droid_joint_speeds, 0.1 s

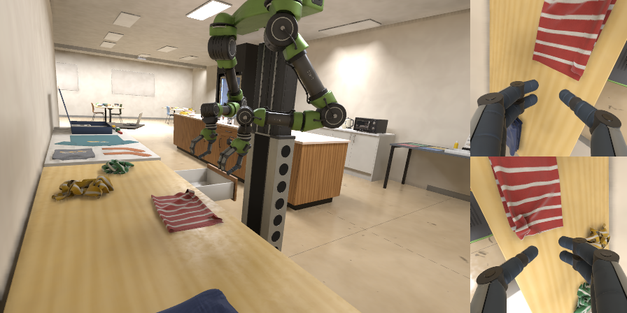R joints -33 -47 137 8 -92 40, 227 -159 1033, 56 0 -83, 82 -15 55, 29, tips 0 -24 146, 12 23 147, -12 23 147. L joints -34 -44 136 7 -93 40, 236 150 1031, 56 -1 -83, -82 -13 -56, 29, tips 0 24 146, 12 -23 147, -12 -23 147. Torso joints 835. Base. Camera 784 1032 1309, -54 -81 -21, -84 54 7

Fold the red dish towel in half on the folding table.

[0.40, 0.20, -0.24, 0.05, -0.18, -0.46, 0.76, 0.000, -0.010, 0.000, 0.000, 0.016, 0.001, 0.000, 0.000, 0.000, 0.19, 0.24, -0.23, 0.05, -0.23, -0.25, 0.76, 0.000, 0.010, 0.001, 0.000, 0.000, 0.000, 0.000, 0.000, 0.000, -0.001, 0.000, 0.000, 0.00]
